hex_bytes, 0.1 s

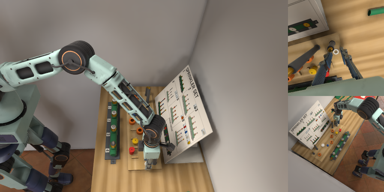R 84 882 427, 0 100 0, 8 0 -100, 33. Base. Camera 912, 6 72 69, 100 -8 0

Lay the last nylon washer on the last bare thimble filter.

800800800800800800D4B800800800
